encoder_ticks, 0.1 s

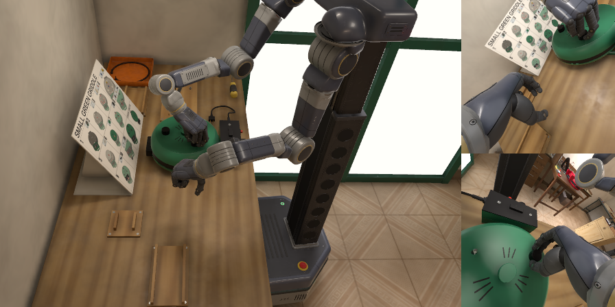R joints -21 40 -7 48 36 -108 -119, 412 32 123, 0 0 -100, -87 49 0, 23, tips 15 25 125, 24 62 126, 6 64 126, -10 40 66, -21 39 60. L joints 23 15 5 92 34 -93 -67, 455 279 163, 0 0 -100, -72 70 0, 41, tips 15 -19 125, 24 -74 125, 6 -75 125, -10 -40 66, -21 -39 59. Torso joints 742. Base. Camera 544 1090 1092, -17 -70 -69, -98 17 8
1804,2506,1969,2596,2458,819,691,23,15,25,125,24,62,126,6,64,126,-10,40,66,-21,39,60,2315,2218,2106,3090,2433,990,1288,41,15,-19,125,24,-74,125,6,-75,125,-10,-40,66,-21,-39,59,742,0,0,2048

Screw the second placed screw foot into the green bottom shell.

1806,2501,1976,2605,2459,824,708,7,16,37,123,23,60,125,6,61,124,-10,40,64,-21,39,58,2314,2219,2106,3089,2433,991,1288,41,15,-19,124,24,-75,125,6,-74,126,-10,-40,66,-21,-39,60,742,0,0,2048
